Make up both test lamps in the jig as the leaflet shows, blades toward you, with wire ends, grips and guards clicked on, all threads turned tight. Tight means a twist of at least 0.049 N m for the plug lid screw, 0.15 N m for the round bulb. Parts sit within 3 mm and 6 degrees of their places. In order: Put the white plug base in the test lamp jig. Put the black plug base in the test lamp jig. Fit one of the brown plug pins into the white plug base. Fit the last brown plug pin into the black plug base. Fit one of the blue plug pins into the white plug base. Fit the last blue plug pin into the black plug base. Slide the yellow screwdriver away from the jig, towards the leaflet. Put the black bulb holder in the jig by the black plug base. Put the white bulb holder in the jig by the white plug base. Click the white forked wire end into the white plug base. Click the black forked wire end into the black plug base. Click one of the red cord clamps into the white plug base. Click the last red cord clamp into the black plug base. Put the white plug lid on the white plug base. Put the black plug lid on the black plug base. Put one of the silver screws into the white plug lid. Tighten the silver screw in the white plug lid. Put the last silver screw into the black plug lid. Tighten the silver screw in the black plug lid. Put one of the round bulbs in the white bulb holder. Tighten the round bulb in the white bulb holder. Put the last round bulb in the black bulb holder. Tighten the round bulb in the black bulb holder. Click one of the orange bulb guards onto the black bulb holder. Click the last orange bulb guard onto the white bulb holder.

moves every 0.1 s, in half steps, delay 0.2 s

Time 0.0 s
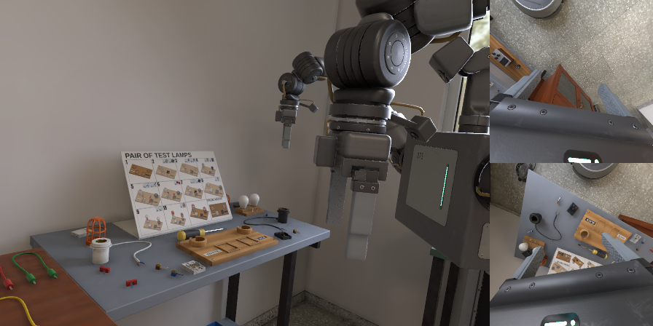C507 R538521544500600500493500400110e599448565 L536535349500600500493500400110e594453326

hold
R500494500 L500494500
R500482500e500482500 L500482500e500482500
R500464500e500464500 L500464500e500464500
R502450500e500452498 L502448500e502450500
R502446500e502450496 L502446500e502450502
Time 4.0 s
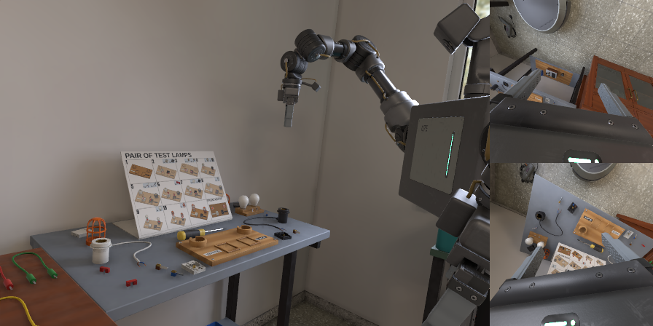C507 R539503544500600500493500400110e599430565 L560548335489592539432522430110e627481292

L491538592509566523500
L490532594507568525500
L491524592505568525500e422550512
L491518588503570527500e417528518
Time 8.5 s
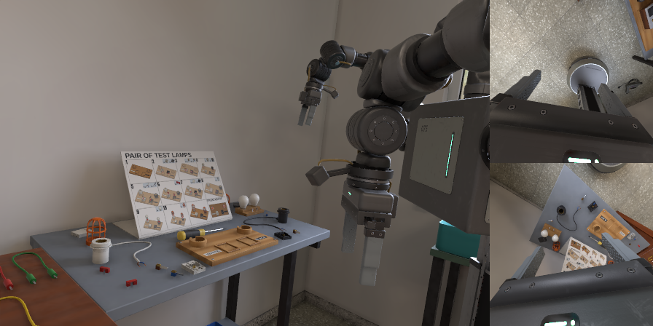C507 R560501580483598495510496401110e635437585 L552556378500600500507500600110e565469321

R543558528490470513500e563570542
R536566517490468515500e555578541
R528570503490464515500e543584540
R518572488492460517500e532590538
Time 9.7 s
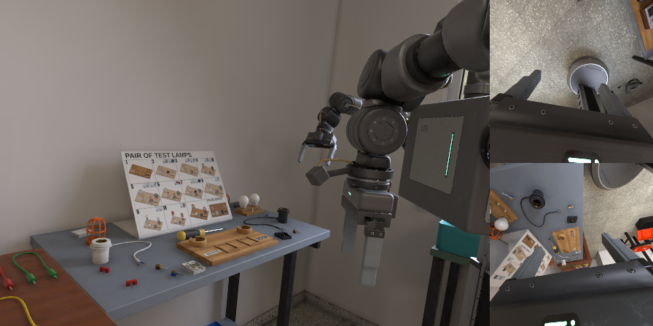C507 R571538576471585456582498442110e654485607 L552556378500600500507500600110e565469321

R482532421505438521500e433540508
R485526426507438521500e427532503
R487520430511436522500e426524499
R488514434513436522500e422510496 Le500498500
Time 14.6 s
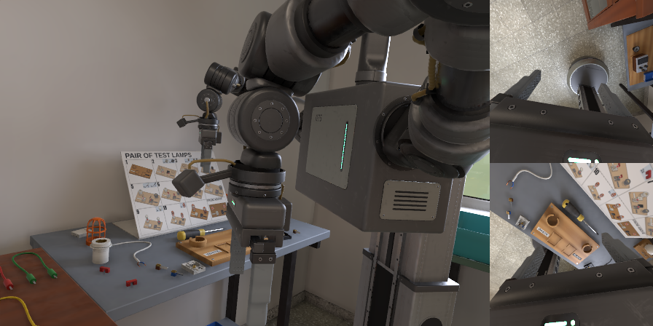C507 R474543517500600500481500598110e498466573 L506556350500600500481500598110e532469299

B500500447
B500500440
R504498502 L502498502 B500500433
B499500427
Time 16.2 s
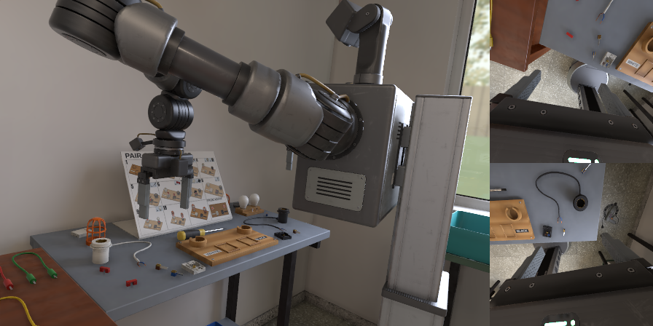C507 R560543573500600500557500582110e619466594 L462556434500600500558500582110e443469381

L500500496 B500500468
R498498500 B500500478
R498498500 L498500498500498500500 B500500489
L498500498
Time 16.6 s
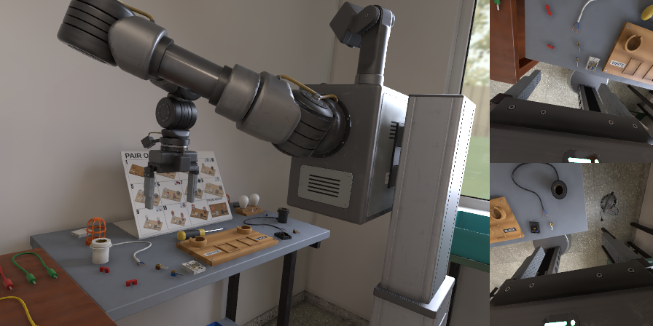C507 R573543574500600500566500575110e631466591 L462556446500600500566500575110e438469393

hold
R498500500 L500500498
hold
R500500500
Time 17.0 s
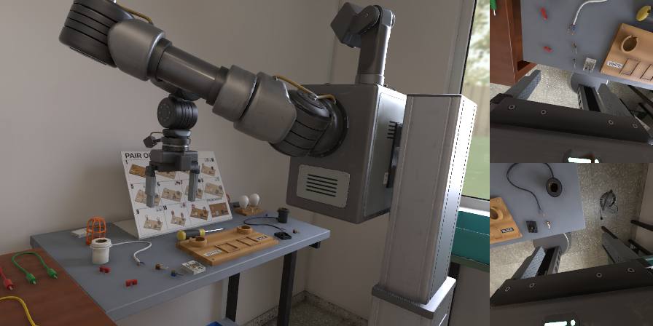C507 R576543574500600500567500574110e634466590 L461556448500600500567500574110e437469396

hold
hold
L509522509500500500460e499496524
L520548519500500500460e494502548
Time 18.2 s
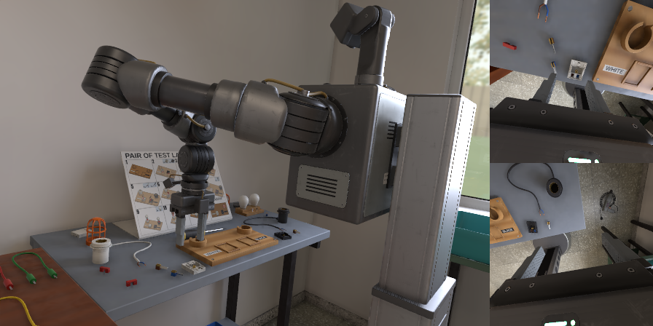C507 R575543575500600500567500574110e634466590 L474585459500600499567501574056e433486423

L504532502
L502522500
L500512500
L500508500
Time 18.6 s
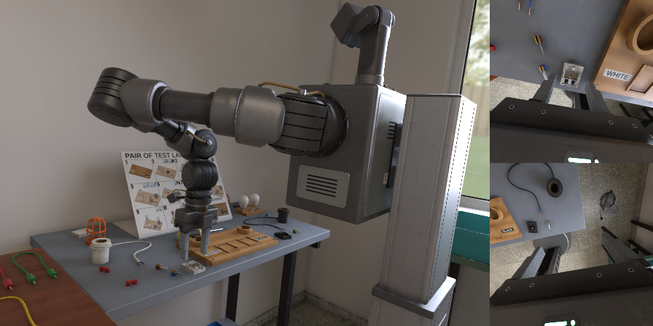C507 R575543575500600500567500574110e634466590 L476594461500600499567500574056e433495429

hold
hold
hold
hold
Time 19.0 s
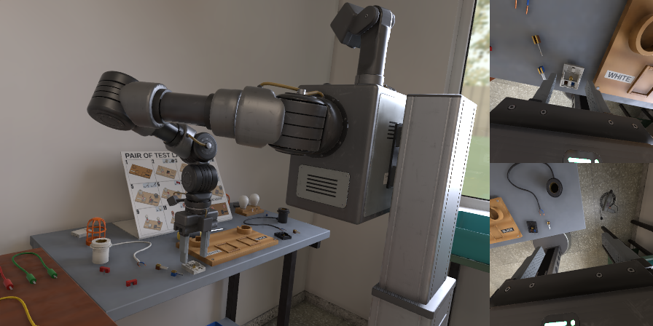C507 R576543574500600500567500574110e634466590 L476596461500600500567500574056e433497429

hold
L502512498
L504524499502502500500
L502526498
L500520498
L500512498
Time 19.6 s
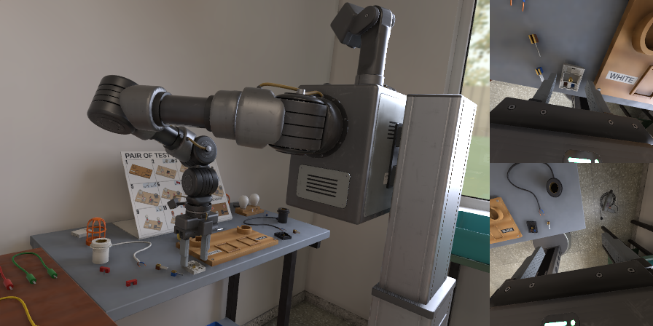C507 R576543575500600500567500574110e634466590 L476598461500600500568500574056e433499429

L500508498
L500504500
hold
hold
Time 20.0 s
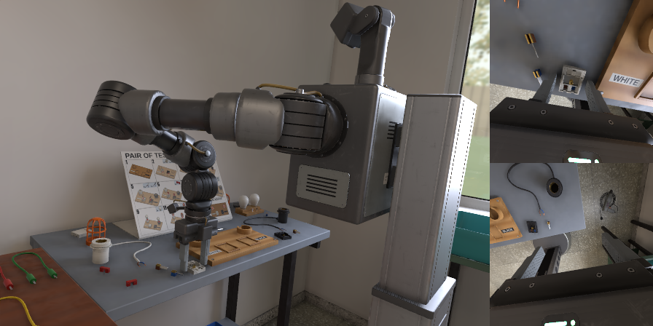C507 R576543574500600500567500574110e634466590 L476601461500600500568500574056e433502429

L500500500500500500460
L500498500500500500460
L500498500500500500460
L500500500500500500460
L500500500500500500460
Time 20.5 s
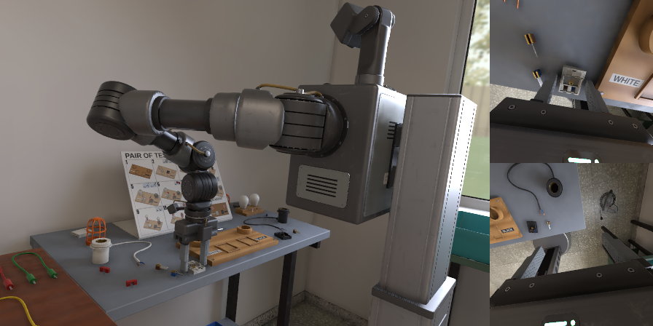C507 R576543574500600500567500574110e634466590 L476601461500600500568500574040e433502429

hold
L502496500
L505474507
L512450518
L529444546e519448559
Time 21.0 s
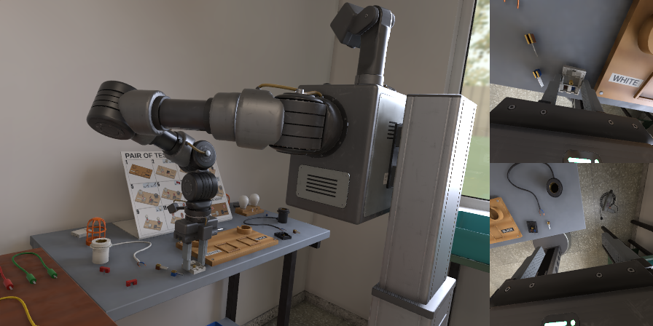C507 R575543574500600500567500574110e634466590 L476600461500600500567500574039e433502429

L547450574e535452595
L559466594e544466612
L560480600e551482609
L557496592e552498597
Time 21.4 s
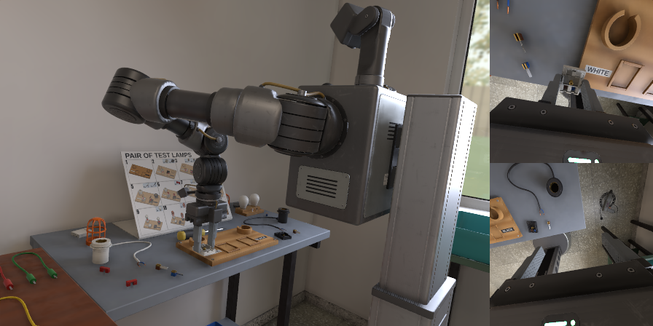C507 R575543574500600500567500574110e634466590 L483590471500600501568500574039e437494439

L552504581e550506583
L541512562e542510564
L529520544e527518542
L513522524500502500500
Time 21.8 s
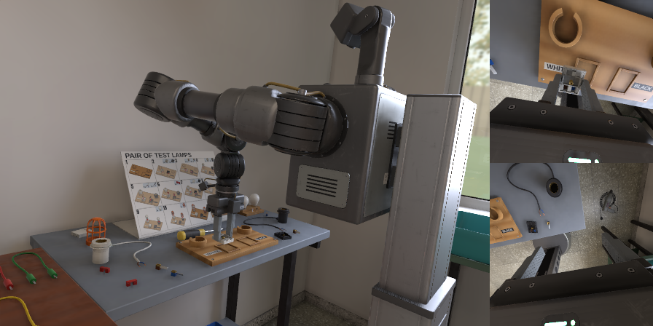C507 R576543574500600500567500574110e633466590 L495590491500600500568500574039e449492463

L505520511
L500512502
L500508500
hold
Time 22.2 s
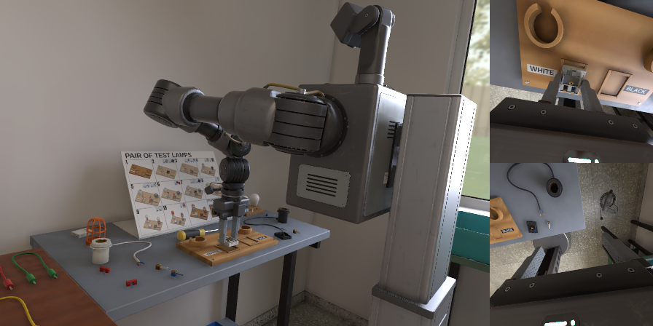C507 R576543575500600500567500574110e633466590 L497593494500600500568500573039e451495466

hold
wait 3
L500504498500498500500
L500510498
L500514498
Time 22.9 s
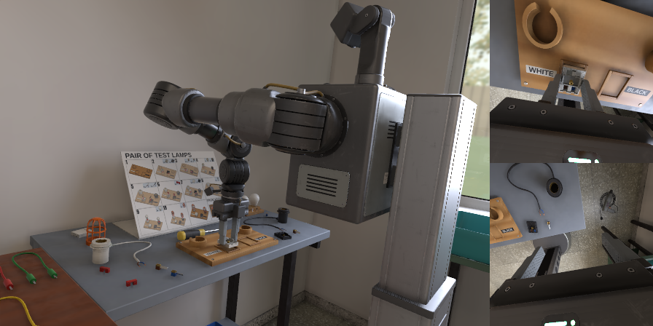C507 R576543574500600500567500574110e634466590 L497594494500600500568500573039e451496466

L500512500
L500510500
L500508500
hold
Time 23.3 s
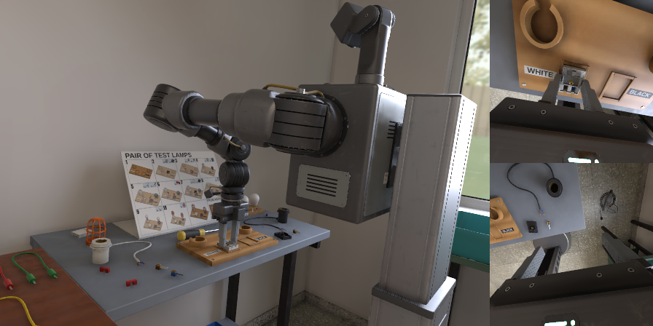C507 R576543575500600500567500574110e634466590 L497596494500600500568500574039e451498466

hold
hold
L500502500500500500511
hold
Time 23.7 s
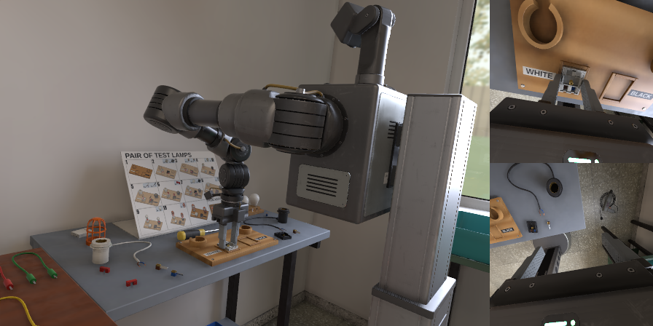C507 R576543574500600500567500574110e633466590 L497597494500600500568500574039e451499466

hold
hold
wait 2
R488520486500502500460e480494501 L498472498500496500500
R471540470500504500460 L494440497500492500500
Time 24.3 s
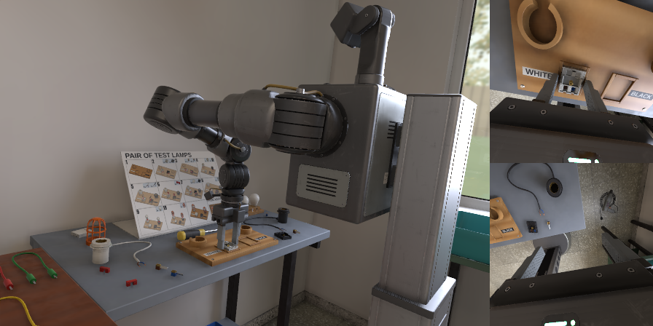C507 R576543574500600500567500574110e633466590 L497598494500600500568500574050e451499466

R458562452500508500460 L477414489500488500500
R449574443500510500460 L456408478500486500500
R443580439500510500473 L430420467500484498500
R441580438500510500500e378528509 L411442457500482498500e454448402
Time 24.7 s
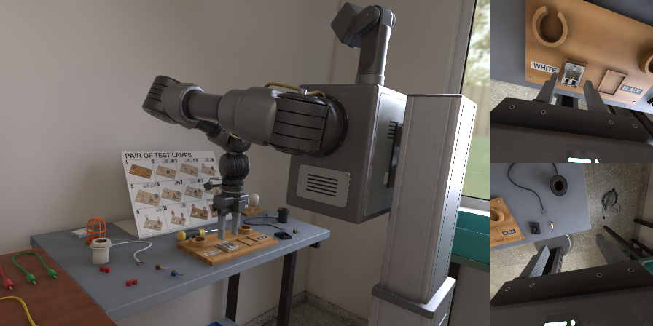C507 R571550570500600500569500572083e625466591 L495588493500600500564500577050e450491463

R441582436500510502500e375536503 L400460445498482500500
R441582438500512502500 L401472437498484500500
R443584439500512502500 L408482426498482500500
R445584441500510502500 L416488415500482500500
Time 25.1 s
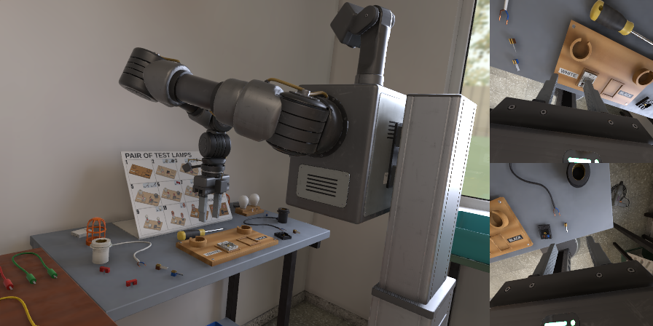C507 R559567557501600500574499567056e601471593 L479574485500600500554500584050e441480445

R450578445500510502500 L427498406500484500500
R459572455500510500500 L437510406500484500500
R471560470500512500500 L453530422500482502500e489522412
R484550482500510502500 L468544446500482502500
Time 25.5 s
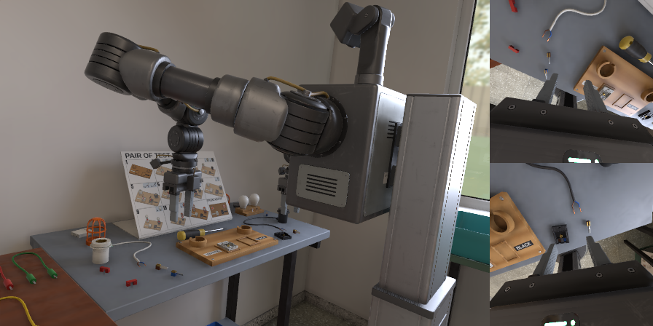C507 R548583546500600500579500561056e577484590 L462572469501600500544499590050e434479420

R493536493500508502500 L483544472498486500500
R498522498500506502500e487514492 L495532489498490500500
R498512502 L498518498
R500506500
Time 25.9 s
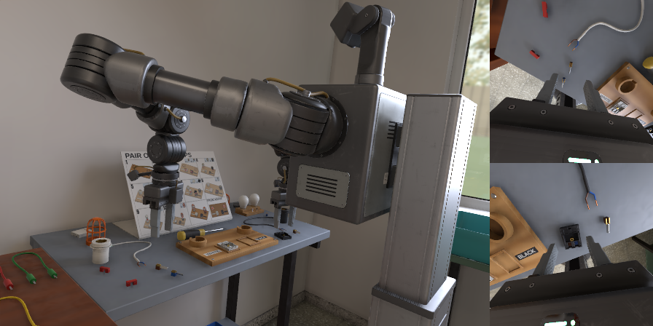C507 R544594541500600500583500556056e569494588 L454579456500600500533500594050e432485406

hold
L502500500
hold
hold
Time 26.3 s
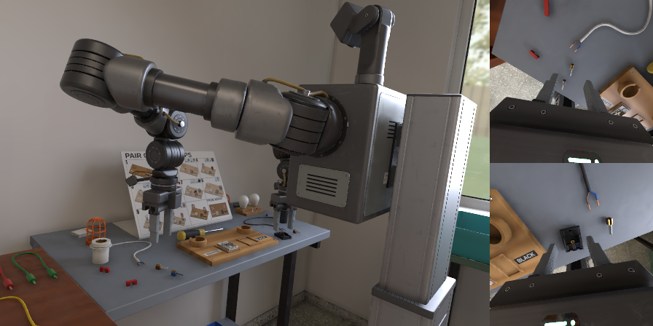C507 R544596541500600500584500554056e568495587 L454581456500600500531500595050e432487406

R500500500
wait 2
R502512498
R502524496
R502526496
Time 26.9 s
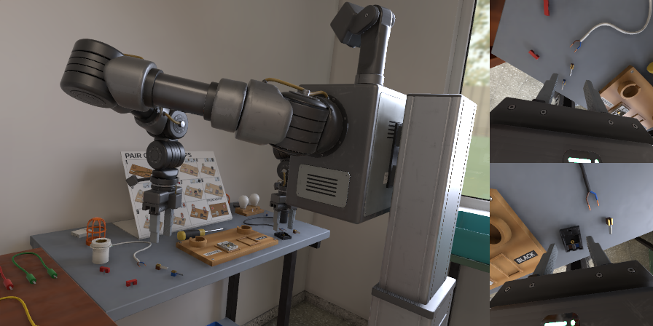C507 R544596541500600500584500554056e568495587 L454582456500600500531500595050e432487406

R500520500
R500512500500502500500
R500508500
hold
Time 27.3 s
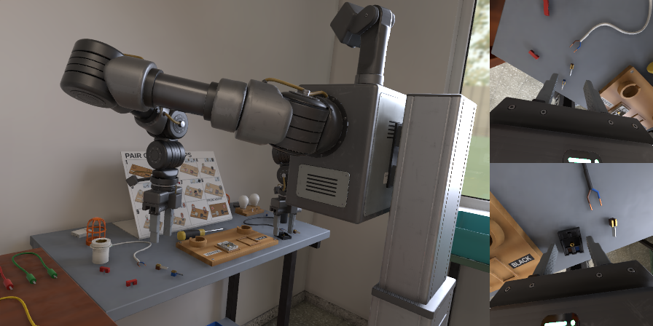C507 R544600541500600500584500555056e568499587 L454582456500600500531500595050e432487406

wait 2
R500500500500500500460
R500500500500500500460
R500500500500500500460
hold
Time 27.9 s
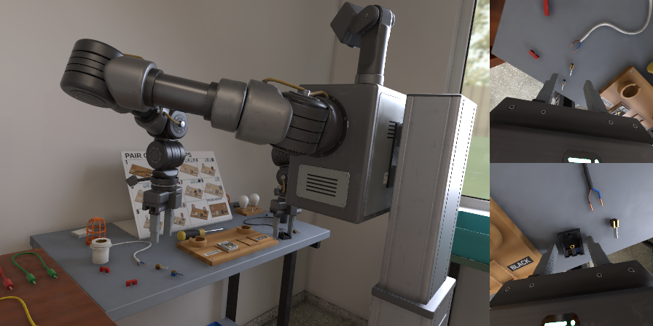C507 R544601541500600500584500554056e568500587 L454582456500600500531500595050e432487406

R502500500500500500460
R502500500500500500490
R498488498500498500490
R493466493500496500490
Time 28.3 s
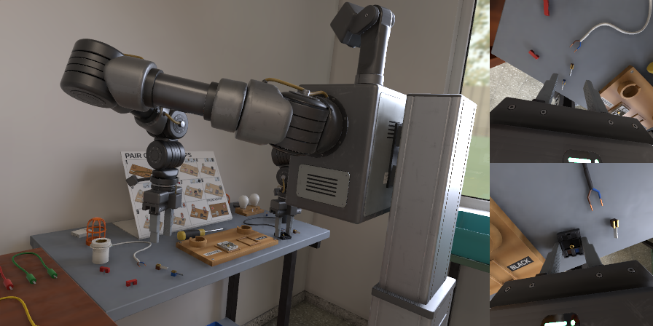C507 R545601541500600500584500554039e568500587 L454582456500600500531500595050e432487406

R476448479500492500500
R455446458500490500500
R435458440502488498500
R422474430502488498500e410472432
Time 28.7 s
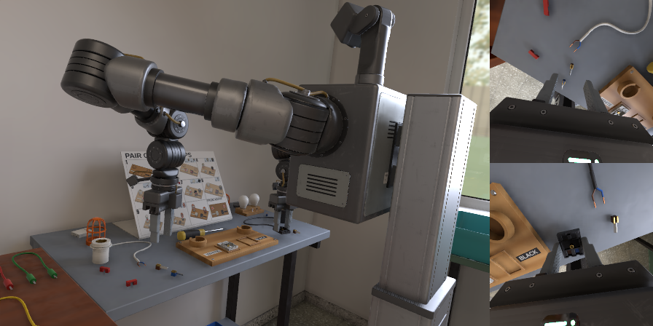C507 R542594538500600500582500557039e566495586 L454581456500600500531500595050e432487406

R418486427500488500500
R418492427498488502500
R426498432500488502500
R435504441500488500500
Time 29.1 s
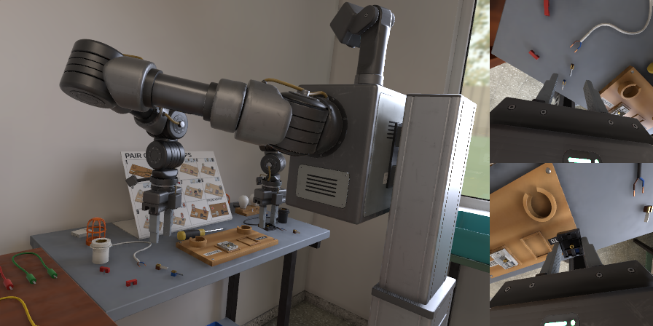C507 R526589524500600500577499563039e550490574 L454582456500600500531500595050e432487406

R449512453500488500500
R466518470500488502500
R480520483500488502500
R493518493
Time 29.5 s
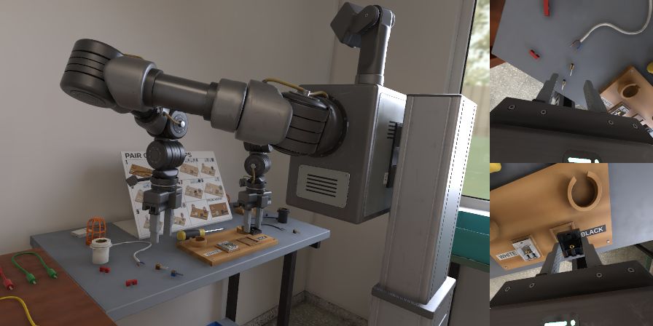C507 R514591513501600500572499570039e538491562 L454582456500600500531500595050e432487406

R498514498500494500500
R500510500
hold
hold
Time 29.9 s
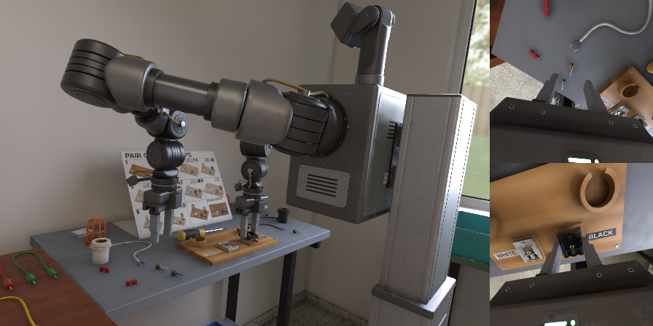C507 R512594512500600500568500574039e536495559 L454582456500600500531500595050e432487406

hold
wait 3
R502504498500502500500
R504510499
R506514499
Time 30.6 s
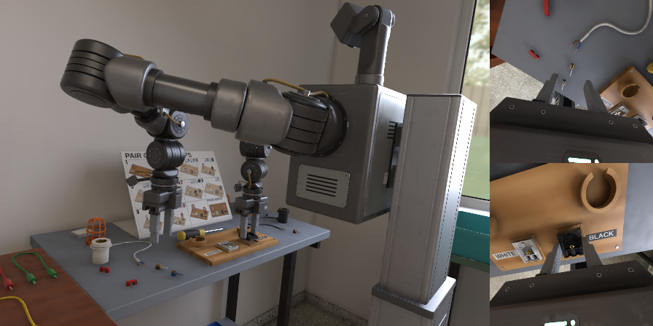C507 R512594512500600500568500573039e536495559 L454582456500600500531500595050e432487406

R502512500
R500510500e498504498
R500508500e498502498
hold
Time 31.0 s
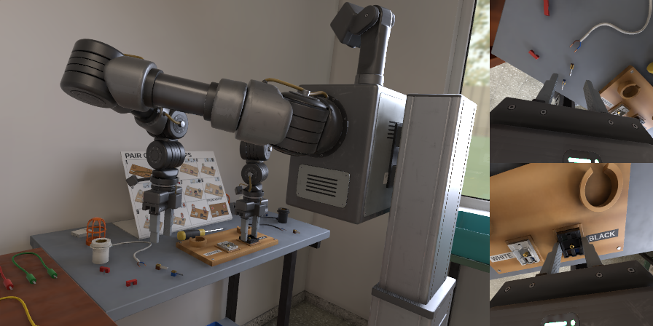C507 R513597512500600500568500573039e536497559 L454582456500600500531500595050e432487406

hold
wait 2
R502502500500500500511
hold
hold
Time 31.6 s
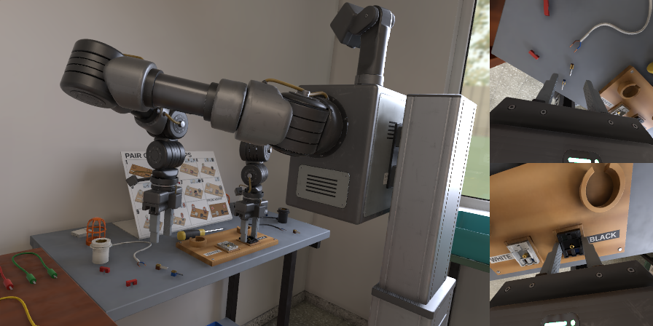C507 R513597512500600500568500573039e535497558 L454582456500600500531500595050e432487406

hold
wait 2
R500476502 L500526500500500500484
R503450504 L500550500
R512424514500502500500 L500562500
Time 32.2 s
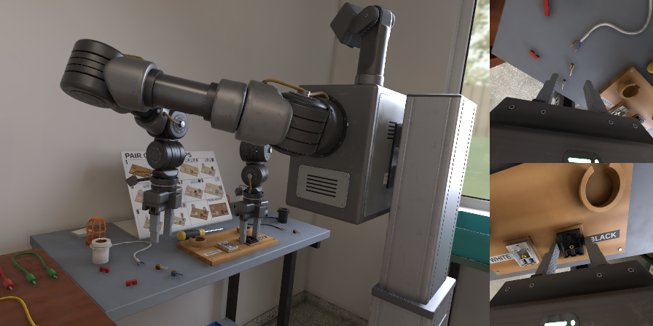C507 R513598512500600500568500573050e535497559 L454582456500600500531500595050e432487406

R529416526 L500552500
R549426546500502500500e553432547 L502536500
R563446560500502500500 L502524500
R574466572 L502514502
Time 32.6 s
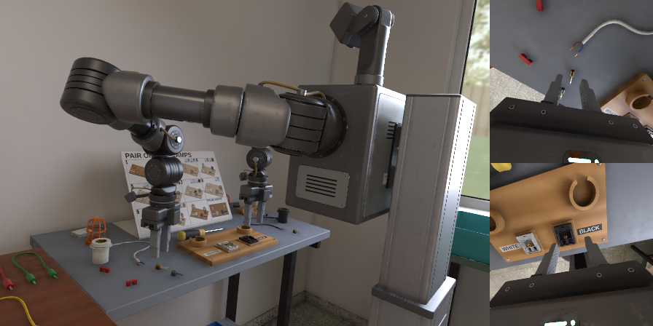C507 R517583515500600500569500573050e539487562 L454593456501600500531500595034e431494408

R577480576500502498500 L502508502
R577486576500504498500
R577488576
R577486576e605484561
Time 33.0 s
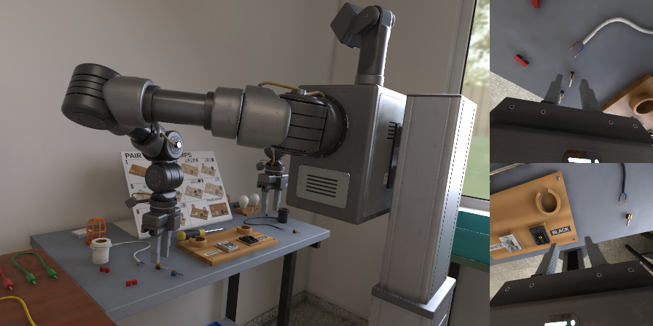C507 R531576530500600500570500572050e554479575 L454596456500600500531500595034e431497409

R577488574500502500500e610488554
R576496572e611498548
R570508567e606514541
R556524555500502498500e583526532
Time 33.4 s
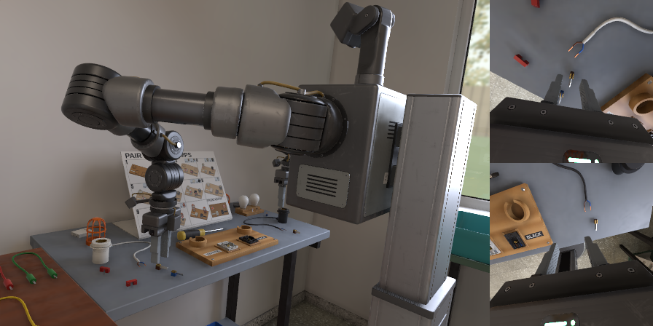C507 R547574545499600500571500570050e575477588 L454596456500600500531500595034e431497409

R539536539e552534521
R520536521500502500500 L498500500
R507528507500502500500
R502516500
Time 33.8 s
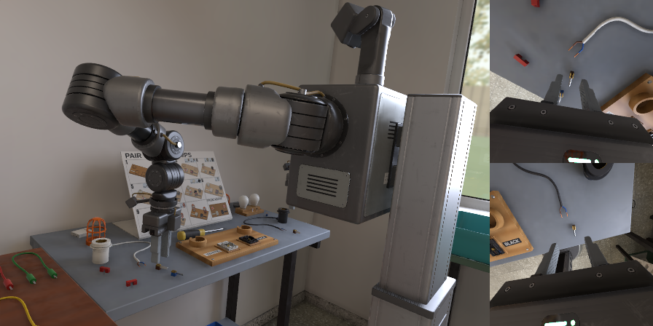C507 R557579555500600500572500570050e592481594 L454596456500600500531500595034e431497409

hold
hold
R500500500
hold
L500506500500500500486
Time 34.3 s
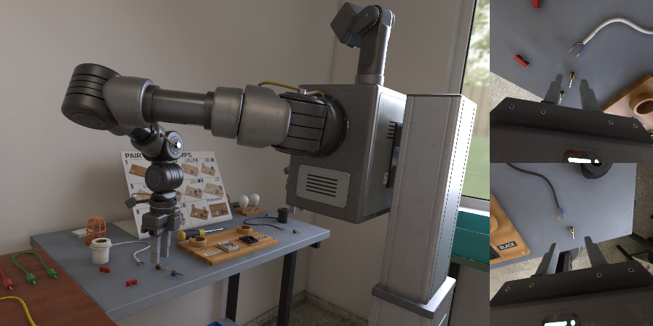C507 R558582555500600500572500569050e593485595 L454596456500600500531500595034e431497409

L500520500
L502526500500502500500
L500520500
L500510500
hold
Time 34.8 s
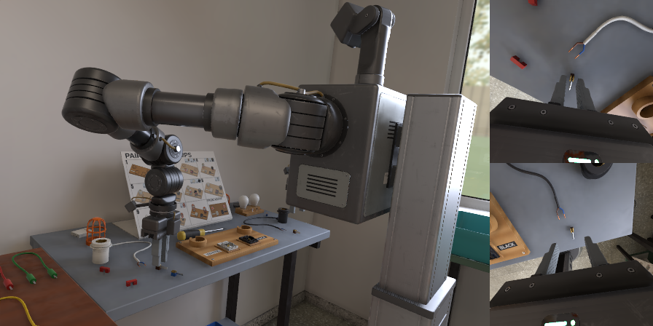C507 R557582555500600500572500569050e593485595 L454599456500600500532500595020e431500410

hold
hold
L500500500502500500480
hold
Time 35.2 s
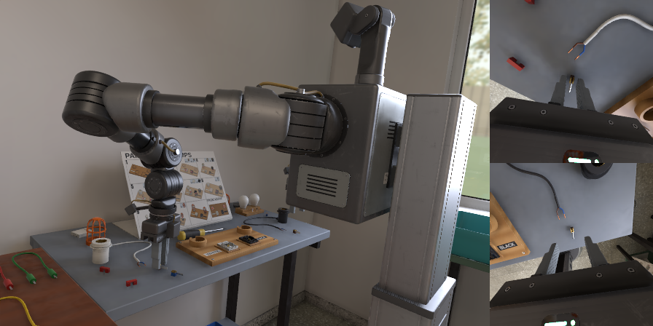C507 R557582555500600500572500569050e593485595 L454600456500600500532500595020e431500410

L500500500500500500500
hold
hold
hold
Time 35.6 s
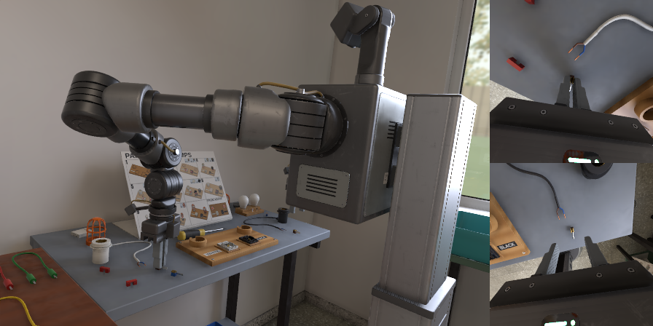C507 R557582555500600500572500569050e593485595 L454600456500600500532500595007e431500409

L504486500500502500500
L509464505500504500500e501468508
L526448519500510500500
L552446537500514500500
L574458554500516500500
